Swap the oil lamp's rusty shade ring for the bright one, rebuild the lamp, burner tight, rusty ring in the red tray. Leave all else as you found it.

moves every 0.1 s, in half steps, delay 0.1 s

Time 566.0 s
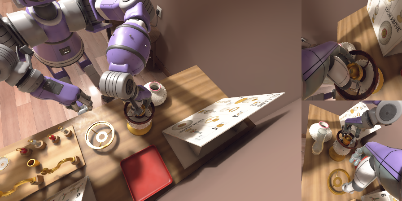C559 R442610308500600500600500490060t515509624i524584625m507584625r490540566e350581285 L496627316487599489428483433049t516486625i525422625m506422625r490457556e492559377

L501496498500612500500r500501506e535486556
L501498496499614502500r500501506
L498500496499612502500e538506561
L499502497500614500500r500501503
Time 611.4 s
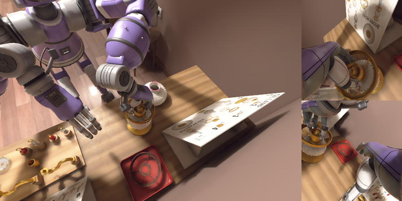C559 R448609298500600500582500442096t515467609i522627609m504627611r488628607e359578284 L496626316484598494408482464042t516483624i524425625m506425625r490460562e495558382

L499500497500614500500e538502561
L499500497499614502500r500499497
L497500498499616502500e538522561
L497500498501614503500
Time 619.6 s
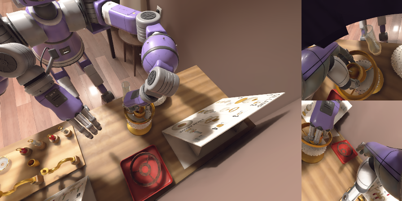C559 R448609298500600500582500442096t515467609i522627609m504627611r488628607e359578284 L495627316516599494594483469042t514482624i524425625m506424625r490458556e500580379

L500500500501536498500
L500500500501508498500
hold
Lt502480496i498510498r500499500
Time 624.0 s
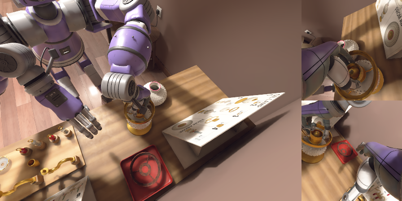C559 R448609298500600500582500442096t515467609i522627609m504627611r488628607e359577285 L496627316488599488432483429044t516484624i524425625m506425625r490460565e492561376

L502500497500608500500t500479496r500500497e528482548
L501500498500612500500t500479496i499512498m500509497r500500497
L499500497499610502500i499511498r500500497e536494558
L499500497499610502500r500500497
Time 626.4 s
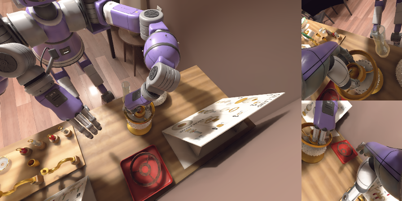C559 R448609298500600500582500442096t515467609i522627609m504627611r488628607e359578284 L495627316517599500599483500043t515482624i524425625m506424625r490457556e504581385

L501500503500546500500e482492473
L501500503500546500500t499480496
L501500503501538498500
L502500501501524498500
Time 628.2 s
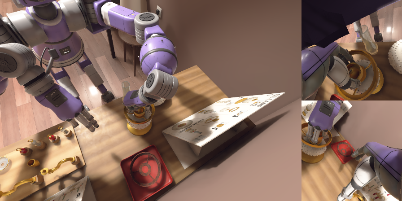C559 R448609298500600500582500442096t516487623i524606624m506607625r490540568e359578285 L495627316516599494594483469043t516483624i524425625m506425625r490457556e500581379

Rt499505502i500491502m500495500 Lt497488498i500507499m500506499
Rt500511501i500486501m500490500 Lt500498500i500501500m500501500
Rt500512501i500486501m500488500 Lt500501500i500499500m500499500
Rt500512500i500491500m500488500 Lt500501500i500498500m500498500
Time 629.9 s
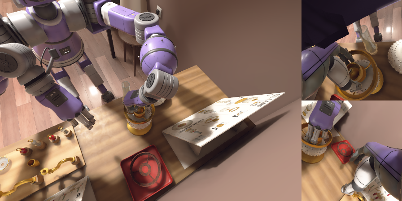C559 R449609298500600500582500443069t515505624i524589626m506589625r490540566e359578284 L495626316516599494593483468058t515490625i524417626m507416625r490460566e500580379

R556516578500472500500 L532444521498470503500m500502500
R570520597500466500500 L557442540498446506500m500503500e535474566
R575520605500464500500 L580442557496422509500m500503500e550478595
R575520607500462500500 L592444568495406511500e551484618
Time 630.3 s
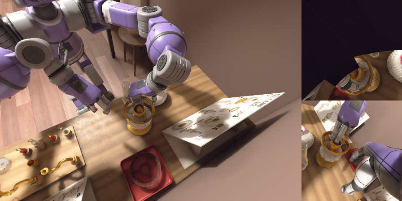C559 R462613317500600500593500463069t515505624i524589626m506589625r490540566e379578286 L504613322514599497599486497058t515490625i524417626m507416625r490460566e507574392

R572520605500464500500 L595450570497402512500e540490620
R564518592501468498500 L595452570496402514500e529488615
R545514566501476498500 L592456568495406511500
R528508540501486498500 L582458561496416509500
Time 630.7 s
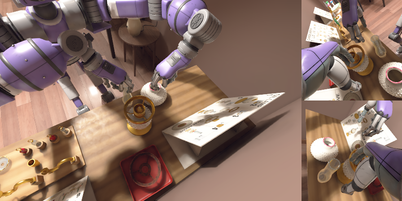C559 R476617338499600500599501487069t515505624i524589626m506589625r490540566e397579291 L524603338505600501575496566057t515490625i524417626m507417625r490460566e514572417

R512502518501494498500 L560470544497440508500
L537482527499464504500
L517492511499484502500
hold
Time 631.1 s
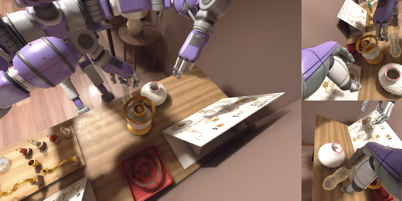C559 R479618342500600500600500492069t515505624i524589626m506589625r490540566e399580292 L535597346500600500545500589057t515490625i524417626m507417625r490460566e514572426

hold
R501540513t500502500i500499500m500498500
R502576523t500507500i500494500m500493500
R501572517t500512500i500489500m500488500
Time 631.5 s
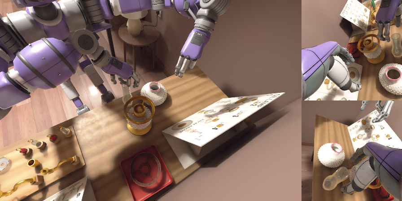C559 R479621343500600500600500492068t515505624i524589626m506588625r490540566e400581292 L535597347500600500544500590057t515490625i524417626m507417625r490460566e514572426

R499544504t500512500i500489500m500488500
R500524500t500511500i500489500m500488500
Rt500510500i500487500m500488500
R500502500t500509500i500488500m500493500
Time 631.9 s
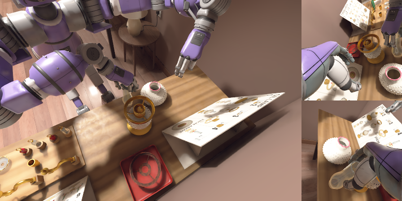C559 R479632345500600501600500492042t515518624i524576626m506574625r490540566e401588292 L535597347500600500544500590057t515490625i524417626m507417625r490460566e514572426

Rt500505500i500494500m500498500
Rt500504499i500498499m500497499
Rt501514496i499494497m500492497r500500497
R500496500t502523493i498489496m500488495 L499504502502498501500t500503500i500496500m500497500
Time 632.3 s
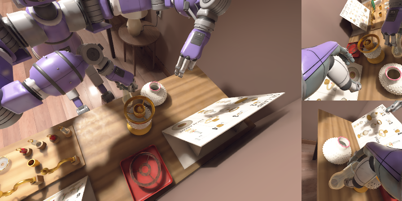C559 R479632345500600501600500492032t515522625i524568626m506569626r490540566e401588292 L535597347500600500544500590057t515490625i524417626m507417625r490460566e514572426

R500474500t502525492i498488496m500487495r500500497 L491518506500484507500t500509500i500491500m500491500
R500446500t502525492i498487497m499486495r500500497 L483536515497466512500t500514500i500486500m500486500
R502412501498500499500e501440506 L475558527496444521500t500515499i500488500m500485500e495526590
R500386500r500500497 L466572533496426528500i500491500
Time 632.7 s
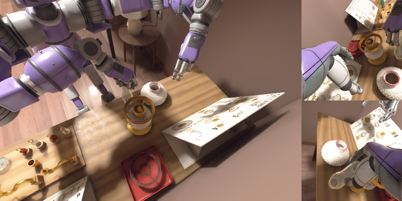C559 R479624345500600501600500492029t516524624i524568625m506568625r490540562e401585293 L533602349494600498526503596080t515501625i524405626m507405625r490460566e514575432

R500370500r500501497 L459582537495416533500i500495500
R499370502 L457588539495412533500
R499388502r500501497 L460582538493416532500
R498410496500504500500 L461576534493424529500
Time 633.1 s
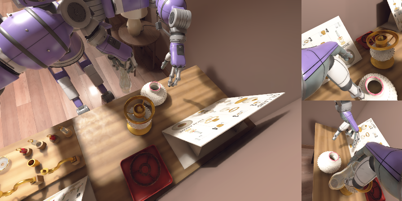C559 R479594345500600500600500492029t516524624i523567625m505568625r490541558e401566296 L522622357474595482456505590094t515508624i524398626m507398625r490460566e507585460

R503440485499510497500 L468560527496442524500
R510468471497518493500r500501499 L476540518496460517500
R526486438496532488500 L490522508499478509500
R541494412494544484500
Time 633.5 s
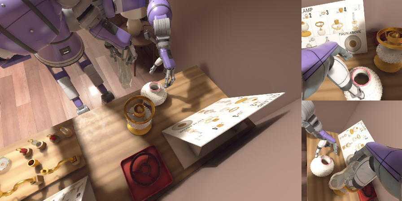C559 R480586340504600499598496482029t516524624i523567625m505568625r490542556e400562298 L517631361470591471430500571094t515508624i524398626m507398625r490460566e503588467

R545500403495546482500 L500500500
R539506416496540485500
R528518444495528489500
R516526472497516493500
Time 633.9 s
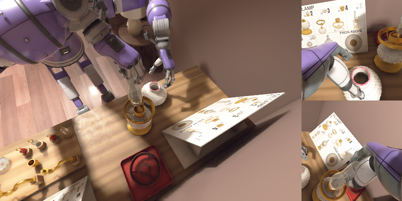C559 R490587320514599492586484451029t516524624i523567625m505568625r490542556e400563297 L517632361470591471429500571094t515508624i524398626m507398625r490460566e503588467

R507518490
hold
hold
hold
R499504502498500499500t501525492r500501500
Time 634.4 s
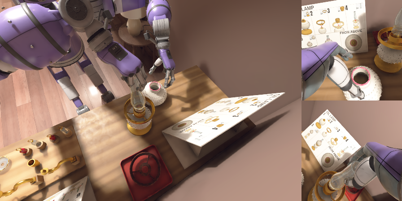C559 R491589319515599492584483449029t516524624i523567625m505568625r490542556e400564297 L517632361470591471429499571094t515508624i524398626m507398625r490460566e503588467

R497508501
R497510501498500499500
R496510502
hold
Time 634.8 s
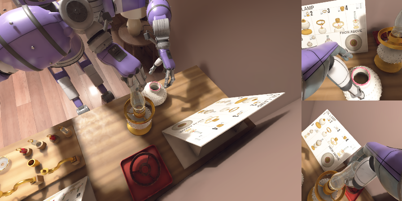C559 R491591319516598491584482449029t515524624i523567625m505568625r490543556e399565296 L517632361470591471429499571094t515508624i524398626m507398625r490460566e503588467

R499504502
R499504502502500501500
R500502500503500502500
R505500496504500505500
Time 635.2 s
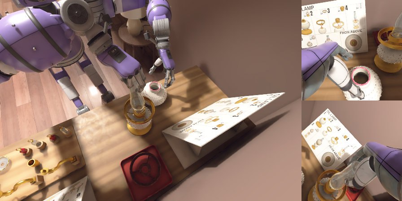C559 R490592319516598491584482449029t515524624i523567625m505568625r490543556e399565296 L517632361470591471429499571094t515508624i524398626m507398625r490460566e503588467

R508502496504500508500
R511504495504500508500
R512504493503500507500
R511504495503500507500
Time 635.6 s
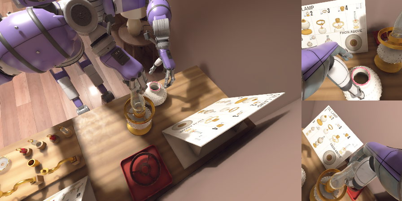C559 R492593318511599494585488449029t515524624i523567625m505568625r490543556e401565297 L517632361470591471429499571094t515508624i524398626m507398625r490460566e503588467

R509504494504500508500
R509504494506500506500
R509504494504500505500
R508506496504500505500
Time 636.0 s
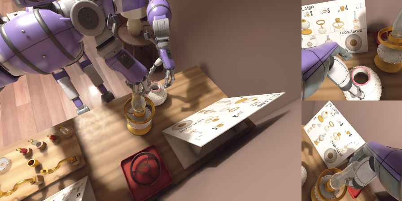C559 R494594317506600497585494448029t515524624i523567625m505568625r490543556e404566298 L517632361470591471429499571094t515508624i524398626m507398625r490460566e503588467

R508506496503500507500
R507504497502500504500
hold
hold
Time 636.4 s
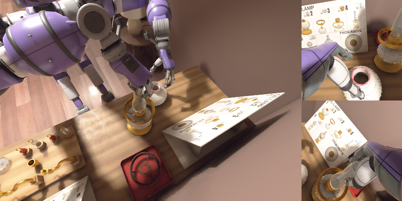C559 R495595316502600500586498448029t515524624i523567625m505568625r490543556e406566300 L517632361470591471429499571094t515508624i524398626m507398625r490460566e503588467

Rt501521494i499489497m500489496 L487532487t500496501i500499500m500502500
Rt500509498i500495499m500495499 L476560475t500490501i500505500m500507500
Rt500499500i500501500m500501500 L480554480t500486500i500510500m500512500
Rt500499500 L493532493498500499500t500489500m500512500
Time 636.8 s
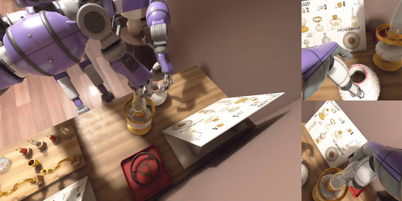C559 R495595316502600500586498448030t515523624i524567625m505568625r490543556e406566299 L514638358470591471429499571088t515504625i524400626m507401625r490460566e505589465

Rt500499500i499502500m500502500 L500516500t500490500m500512500
Rt500499500i500502500m500502500 L502506501t500489500i500505499m500512500
Rt500496500i500505500m500504500 L500504500t500488500i500510500m500512500
Rt500491500i500510500m500509500r500498504 Lt500502500i500511500m500505500
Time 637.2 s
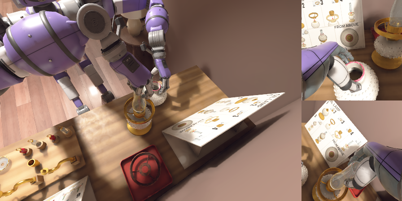C559 R495595317502600500586498448034t515521624i523570626m505571626r490543556e406566299 L514643357470591470429500571061t515489625i524410626m507417625r490460566e505590464

Rt500489500i500513500m501512500r500499505 Li500511500m500499500
Rr500499505 Lt500497499i500500499m500503499
Rr500499505 Lt501484498i499503499m500508498r500500498
Rr500499504 Lt502473496i499508499m499513497r500500497
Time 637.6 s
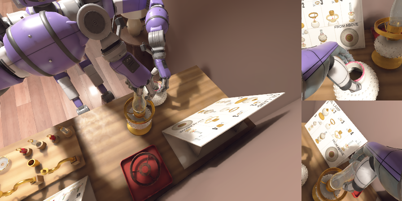C559 R495595316502600500586498448058t515510624i524583626m506583626r490542561e406566299 L514643357470591470429500571053t515489624i524420625m507420625r490460566e505590464

R500496500r500499504 L500494500t502471494i499511499m499515496
R500478500 L500472500t502470494i499513499m499518496r500500497
R498456499 L497442501i499513498m500519495r500500497
R496444495 L491408503500502500500t501471494
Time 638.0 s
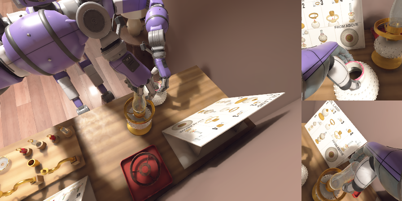C559 R495593316502600500586498448060t515509624i524584626m506584626r490541566e406565300 L514641357470591470429500571050t516486624i524420625m506420625r490460562e505589464

R489444488500498500500 L482380505500506500500m500518495r500500497
R470470466499496502500 L470368506498508499500
R448500441499494502500 L457368507498510499500t502470493r500499497e498474496
R423522435502490501500 L447376508498514499500e504472491
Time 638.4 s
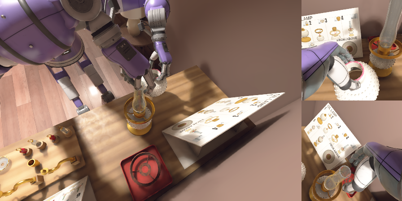C559 R492583313501600499586498450060t515509624i524584626m506584626r490541566e403561300 L510617358470591470432501573050t515486625i524421625m506421625r490460559e504586465

R408534437502488501500 L440374504498518499500e509466479
R395538452500488500500 L446374488498520499500r500499499e520460456
R388536469500488500500 L456372469496520499500e525452433
R388536484501488503500 L467378449496520499500e527450408
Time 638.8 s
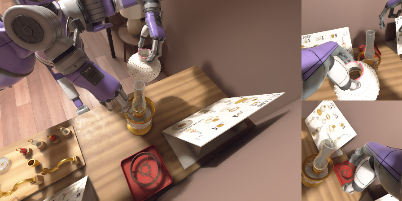C559 R470590299502600499591498458060t515509624i524584626m506584626r490541566e377570287 L497587358467591473442503581050t515486624i524421625m506421625r490458557e508576456

R396534494501490503500 L478382432497518498500r499499499
R422524499501492503500 L490390417498518499500
R448516502 L500398409497518498500
R474508502 L507412402496516499500
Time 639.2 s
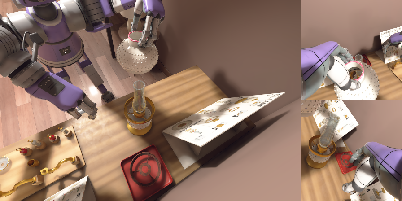C559 R452596297501600499593499464060t515509624i524584626m506584626r490541566e361575285 L493565345465591476453505588050t515486624i524421625m506421625r489457556e511567438

R493502500502498501500e489494502 L510434401496514499500
Re494494501 L511476411495514497500
L511526426495510497500
L510580449497506498500e513536484
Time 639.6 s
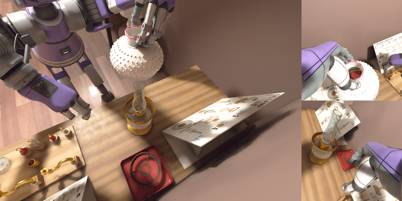C559 R448597297500600500594500465060t515509624i524584626m506584626r490541566e358575285 L495552322463590479465508593050t515486624i524421625m506421625r489457555e509559412

L507618471498504499500e523556515
L505632489e526564534
L501634498
L499618502
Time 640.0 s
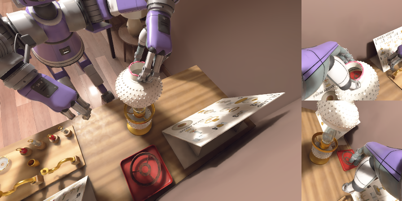C559 R448597298500600500594500465060t515509624i524584626m506584626r490541566e358575285 L496574316463591479468509594050t515486624i524421625m506421625r489457555e512568415

L500602500
L502578501
L502548501
L499522502
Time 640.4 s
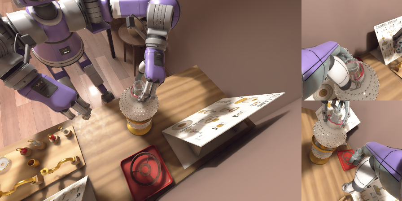C559 R448597298500600500594500465060t515509624i524584626m506584626r490541566e358575285 L496597316463590479468509594050t515486624i524421625m506421625r489457555e515579420

hold
hold
hold
hold
L500498500501500496500
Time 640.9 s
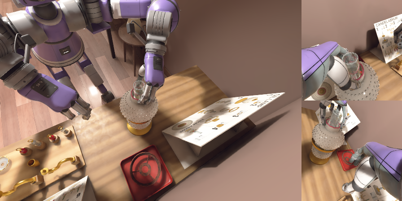C559 R448597298500600500594500465060t515509624i524584626m506584626r490541566e358575285 L496600316463590479468509594050t515486624i524421625m506421625r489457555e515581421

L501500503502498494500
L499504504e501492506
L498506506
L497506508500498500500
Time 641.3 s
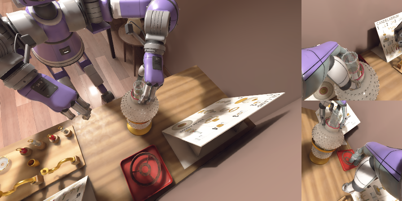C559 R448597298500600500594500465060t515509624i524584626m506584626r490541566e358575285 L496600317466592479467509594050t515486624i524421625m506421625r489457555e515580421

L494506508500490500500
L496502507500482500500
L494502506502472501500
L495502504502466501500
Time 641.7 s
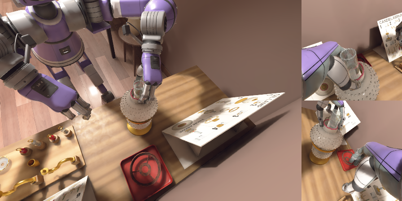C559 R448597298500600500594500465060t515509624i524584626m506584626r490541566e358575285 L495602318467592477460509591050t515486624i524421625m506421625r489457555e515579423

L496502502502464501500
L496502499502466501500
L497500498503466502500e497482483
L499500497505470503500
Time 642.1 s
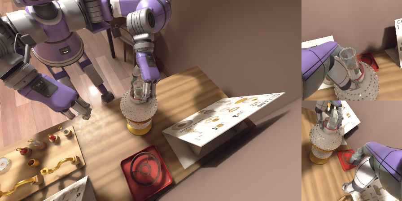C559 R448597298500600500594500465060t515509624i524584626m506584626r490541566e358575285 L495602318474592470438508578050t514486624i524421625m506421625r489457555e515577423

L503502495505478503500
L504506493506486506500
L506506494506494506500
L505506496
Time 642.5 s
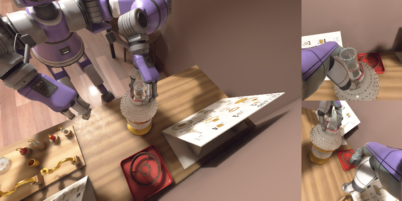C559 R448597298500600500594500465060t515509624i524584626m506584626r490541566e358575285 L495603317476592469425503566050t515486624i524421625m506421625r489457555e514575419

L501502498502500501500
L500500500
hold
hold
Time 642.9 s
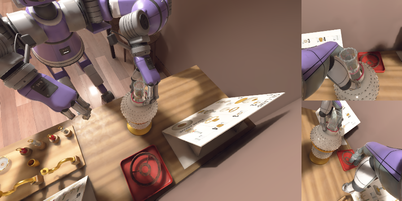C559 R448597298500600500594500465060t515509624i524584626m506584626r490541566e358575285 L496604316475592470424501565050t515486624i524421625m506421625r489457555e514575418

L500502500500502500500t502479497i499509499m500513497
Lt500494500i500503500m500504500
L500502500502502501500t500501500i500499500m500499500
L500502500502504501500t500501500i500498500m500498500
L500500500500504500500t500501500i500498500m500498500
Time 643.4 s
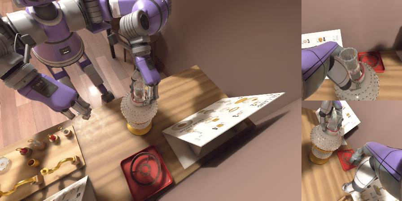C559 R448597298500600500594500465060t515509624i524584626m506584626r490541566e358575285 L496604316474592471425500566052t515488625i524420625m506420626r489457555e514575418

L503498502t499502500i500498500m500498500
L515492517500498500500t499506500i500494500m500494500r500501502
L532484535500496500500t499511499i500489500m500489500r500501505
L555484555502508494500t500511500i500488500m500489500e501500563
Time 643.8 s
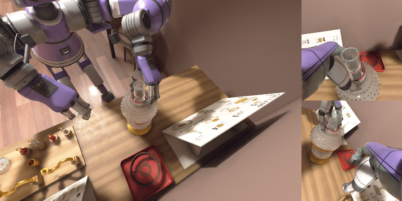C559 R448597297500600500594500465060t515509624i524584626m506584626r490541566e358575285 L497603318474592471426500567059t515491625i524417625m506417626r489457556e514576420

L577488568506524487500i500493500r501501505e500508577
L592506568512546479500t501502500r501501505e498518568
L597522564517564471500r500501505e497520551
L597530560518572466500r500501503e498518532
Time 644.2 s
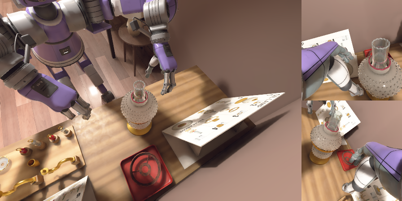C559 R448597298500600500594500465060t515509624i524584626m506584626r490541566e358575285 L513602332478596480439503579080t515501625i524406626m507406626r490459563e514578434

L592530556518570466500e499516516
L569524544513554473500r500500501e501510503
L548516529509536482500e501506498
L523508515504518491500e500502500
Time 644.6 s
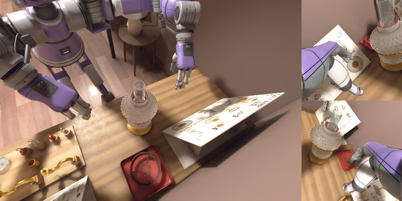C559 R448597298500600500594500465060t515509624i524584626m506584626r490541566e358575285 L532608345496600498484501599079t515501624i524406626m507406626r490460566e514581438

hold
hold
hold
hold
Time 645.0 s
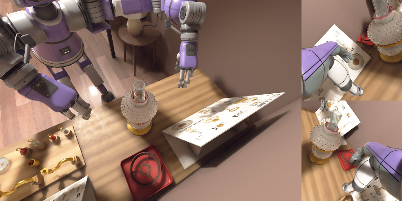C559 R448597298500600500594500465060t515509624i524584626m506584626r490541566e358575285 L536609347500600500492500600079t515501624i524406626m507406626r490460566e514581438

hold
hold
hold
hold
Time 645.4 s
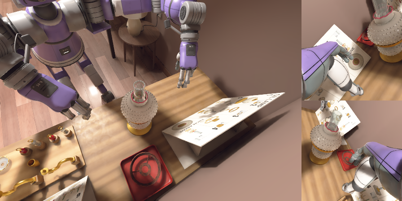C559 R448597298500600500594500465060t515509624i524584626m506584626r490541566e358575285 L535609347500600500492500600079t515501624i524406626m507406626r490460566e514581438

hold
hold
